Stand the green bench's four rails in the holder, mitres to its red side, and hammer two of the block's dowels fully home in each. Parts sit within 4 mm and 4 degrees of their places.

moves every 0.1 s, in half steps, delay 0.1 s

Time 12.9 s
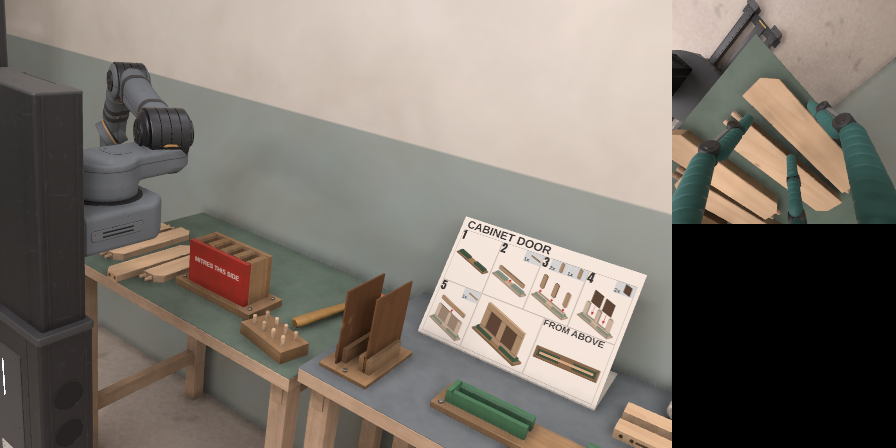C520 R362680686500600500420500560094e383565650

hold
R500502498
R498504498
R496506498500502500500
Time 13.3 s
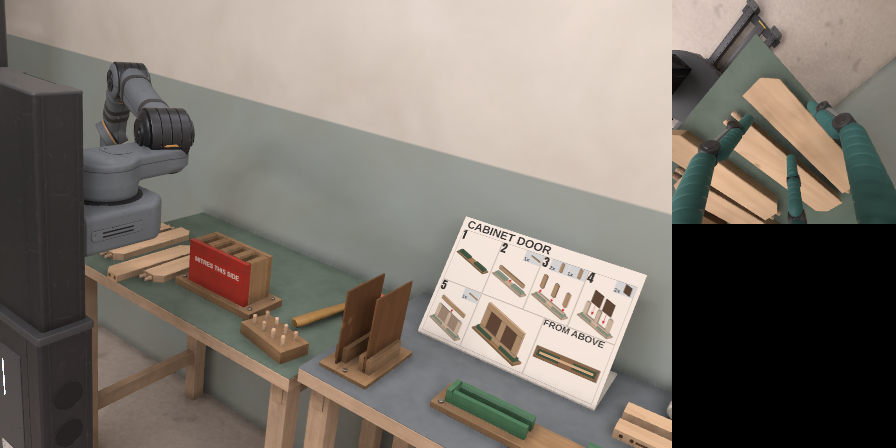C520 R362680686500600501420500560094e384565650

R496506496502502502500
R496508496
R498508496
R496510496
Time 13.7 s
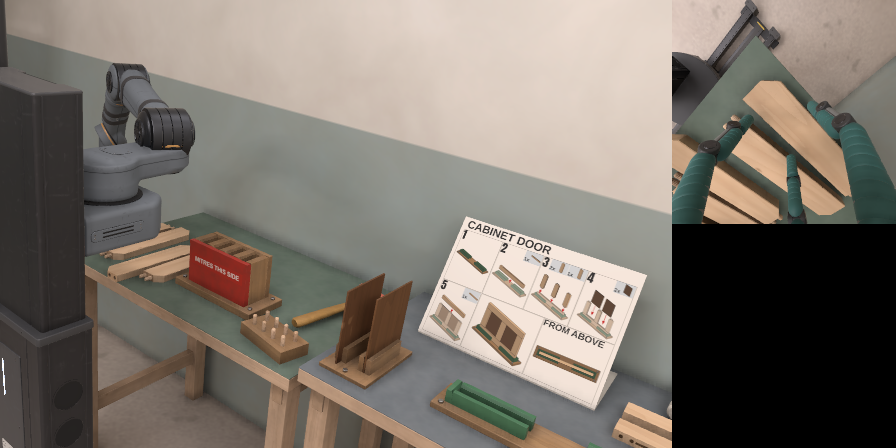C520 R361682685499600502421498561094e383566650

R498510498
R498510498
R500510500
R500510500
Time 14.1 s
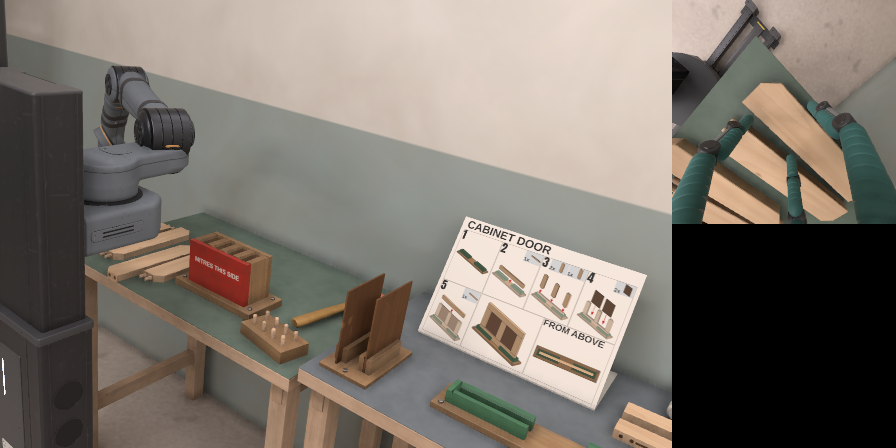C520 R360684685499600502421499561094e383567650

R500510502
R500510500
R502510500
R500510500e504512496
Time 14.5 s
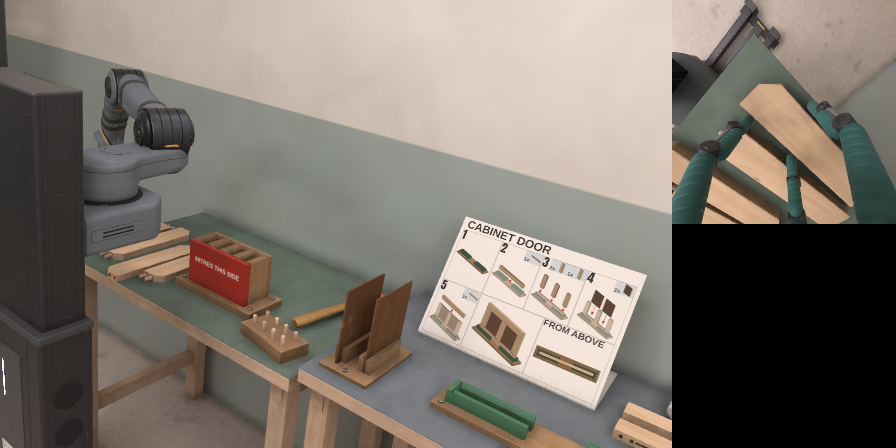C520 R360686685499600502421498561094e382569650

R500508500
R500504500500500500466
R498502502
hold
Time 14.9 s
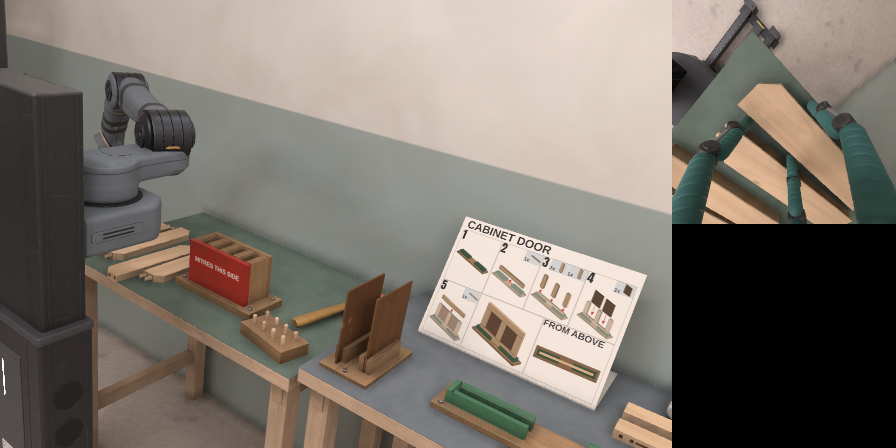C520 R361688685499600502421498561092e383571650

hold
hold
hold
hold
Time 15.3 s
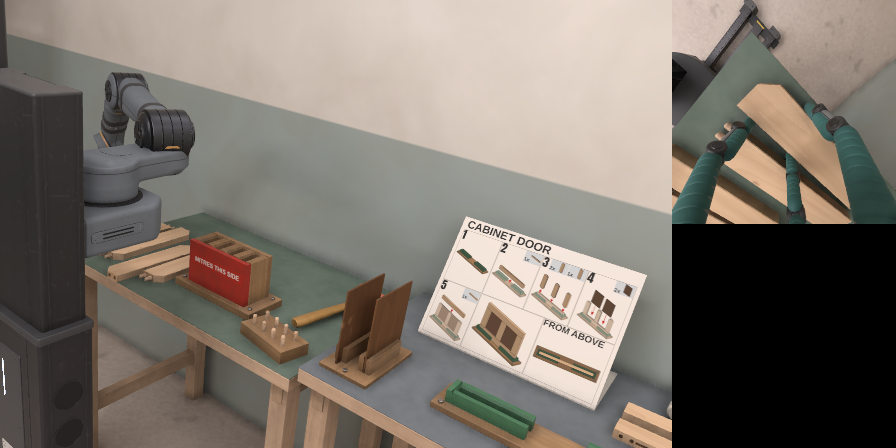C520 R360688685499600502421499561084e382571650

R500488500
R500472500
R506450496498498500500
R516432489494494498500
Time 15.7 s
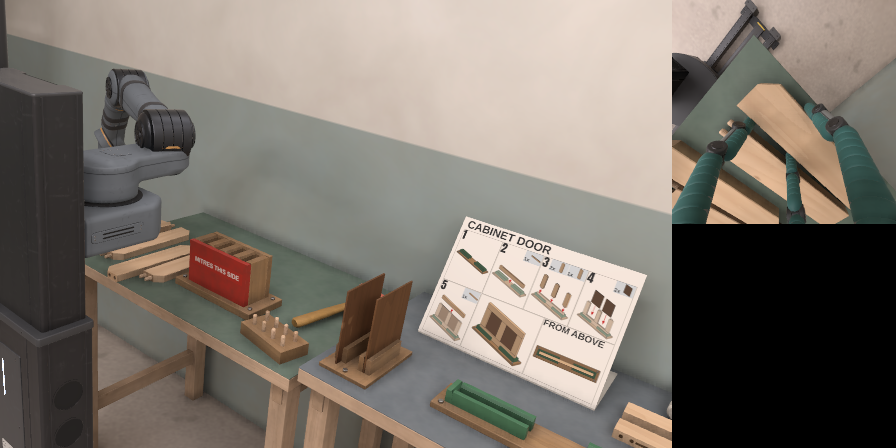C520 R360684685499600501421499561084e383569650

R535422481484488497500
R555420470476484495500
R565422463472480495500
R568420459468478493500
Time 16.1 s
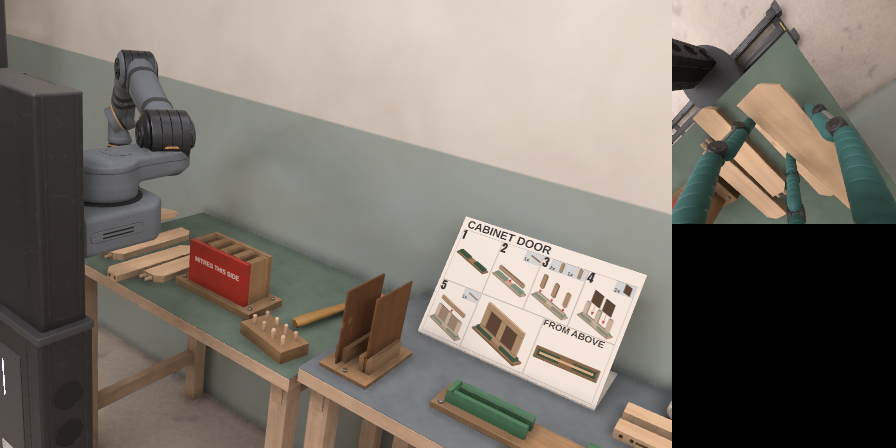C520 R369668680501599488415507552084e388557649

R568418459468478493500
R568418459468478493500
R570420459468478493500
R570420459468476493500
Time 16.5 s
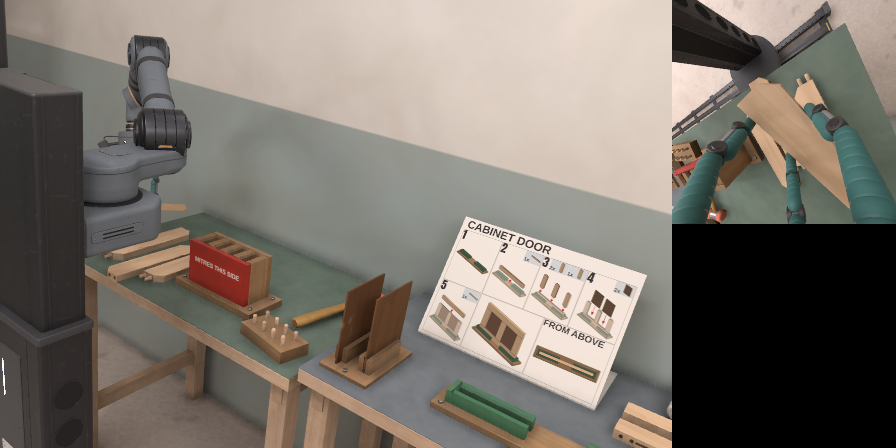C520 R384650670508594466408521534084e395548651

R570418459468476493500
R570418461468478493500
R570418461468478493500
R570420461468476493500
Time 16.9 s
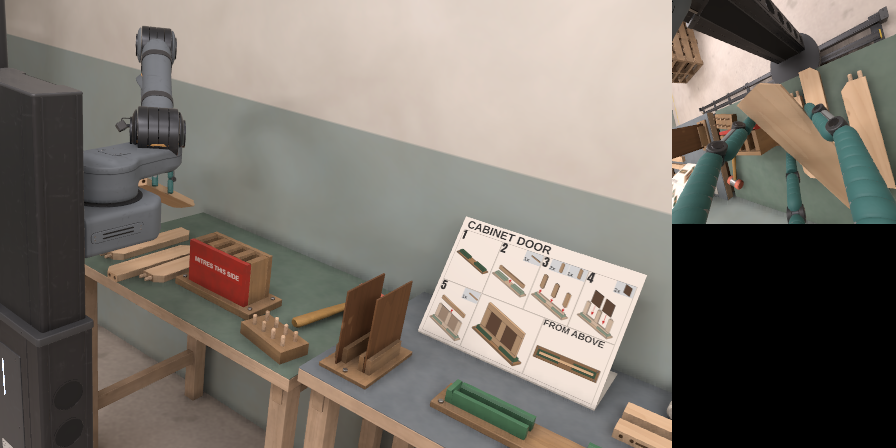C520 R400632662519583448405529512084e399542651

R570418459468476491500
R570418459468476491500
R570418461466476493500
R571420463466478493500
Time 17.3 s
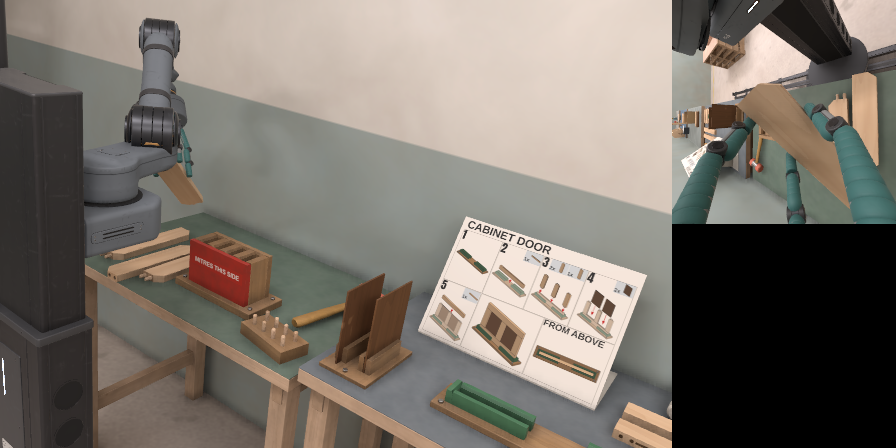C520 R415615653533568434406533488084e402537651

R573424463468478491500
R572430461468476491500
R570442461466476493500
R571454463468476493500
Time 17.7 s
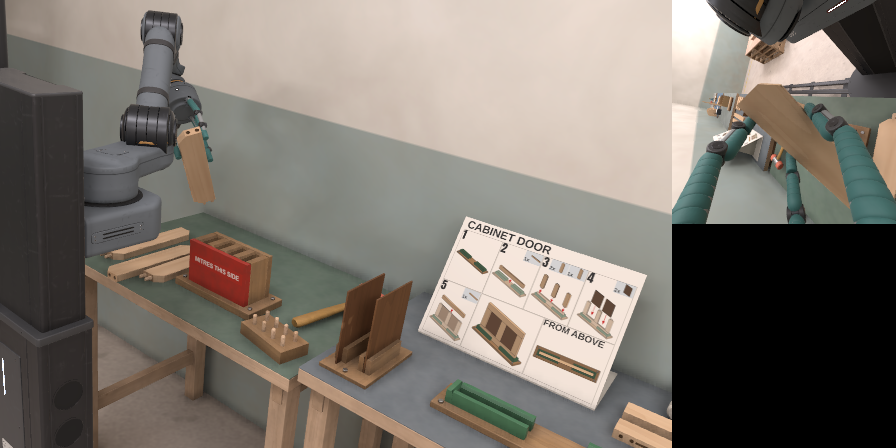C520 R431599644547550427412531464084e403533649

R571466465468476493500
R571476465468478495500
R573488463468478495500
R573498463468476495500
